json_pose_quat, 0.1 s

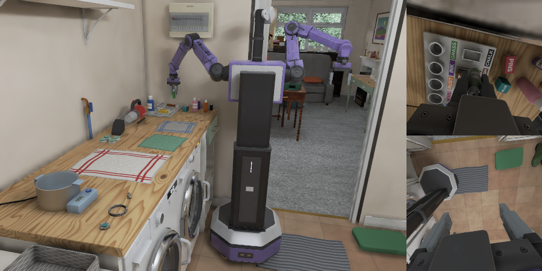R 76 -516 1210, 0 0 -100, 0 -100 0, 94. L 409 603 1033, 0 0 -100, -7 -100 0, 25. Base. Camera -1886 112 1509, 94 10 -33, 11 -99 1
{"right": {"position": [0.076, -0.516, 1.210], "rotation": [0.000, -1.000, 0.000, 0.000], "gripper": 0.094}, "left": {"position": [0.409, 0.603, 1.033], "rotation": [0.001, -0.999, 0.035, -0.001], "gripper": 0.025}, "base": [0.000, 0.000, 0.000]}

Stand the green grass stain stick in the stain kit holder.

{"right": {"position": [0.076, -0.515, 1.210]}, "left": {"position": [0.423, 0.653, 1.031], "rotation": [0.002, -0.999, 0.035, -0.002], "gripper": 0.022}}
